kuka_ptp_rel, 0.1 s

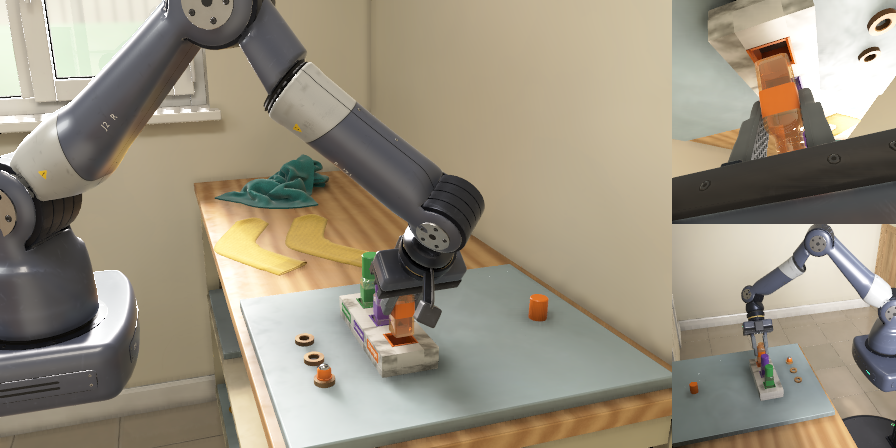R joints 26 56 72 37 74 -134, 540 -88 110, 1 63 -77, -100 -1 -1, 30. Torso joints 530. Base. Camera 239 -863 497, 25 92 -31, 96 -27 -2

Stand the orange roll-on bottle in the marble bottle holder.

PTP_REL {A1 -0.16, A2 0.14, A3 0.06, A4 0.11, A5 -0.23, A6 -0.02}
GRIP(0.0)
